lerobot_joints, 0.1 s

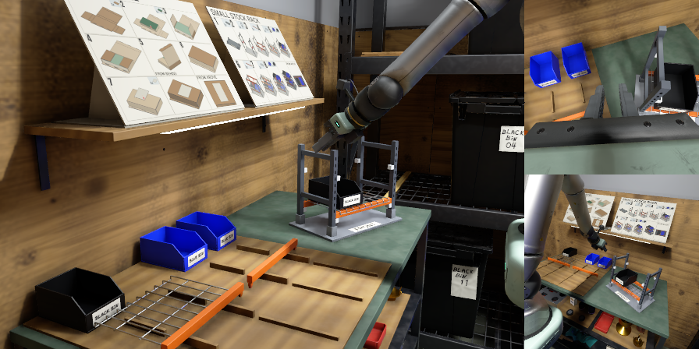R joints 34 14 38 127 66 -20 -60, 584 -33 1124, 74 -17 -65, -23 -97 -1, 22. Torso joints 595. Base. Camera 176 1080 1319, 45 -86 -22, -89 -46 0
{"j1.pos": 33.9, "j2.pos": 13.8, "j3.pos": 38.3, "j4.pos": 127.1, "j5.pos": 66.4, "j6.pos": -20.0, "j7.pos": -60.2, "grip.pos": 20, "t1.pos": 595.2, "forward.pos": 0.0, "left.pos": 0.0, "turn_left.pos": 0.0}

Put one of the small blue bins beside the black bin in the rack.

{"j1.pos": 28.1, "j2.pos": 20.9, "j3.pos": 38.9, "j4.pos": 122.7, "j5.pos": 65.5, "j6.pos": -26.3, "j7.pos": -60.1, "grip.pos": 20, "t1.pos": 595.1, "forward.pos": 0.0, "left.pos": 0.0, "turn_left.pos": 0.0}
